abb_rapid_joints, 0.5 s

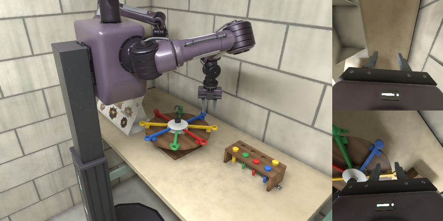R joints 103 25 -120 99 -64 8 114, 475 -99 171, 0 0 -100, 75 -66 0, 40. L joints 131 56 -138 103 -72 18 -139, 476 341 269, 0 0 -100, 100 0 0, 56. Torso joints 842. Base. Camera -282 -874 743, 48 74 -47, 83 -55 -1
T_ROB_R: MoveAbsJ [103.4,24.6,-119.9,99.2,-64.0,7.6,114.3], vmax, fine, tool0;
T_ROB_R: g_MoveTo 40.2;
T_ROB_L: MoveAbsJ [130.7,55.8,-138.1,103.3,-72.3,17.8,-139.1], vmax, fine, tool0;
T_ROB_L: g_MoveTo 56.4;
Set_torso [842.5];
Set_base [0.0,0.0,0.0];

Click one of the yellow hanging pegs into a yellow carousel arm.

T_ROB_R: MoveAbsJ [103.2,24.2,-119.9,98.5,-64.0,7.9,114.1], vmax, fine, tool0;
T_ROB_L: MoveAbsJ [130.3,55.5,-138.1,102.7,-72.1,18.0,-139.4], vmax, fine, tool0;
Set_base [-87.9,-45.6,0.4];
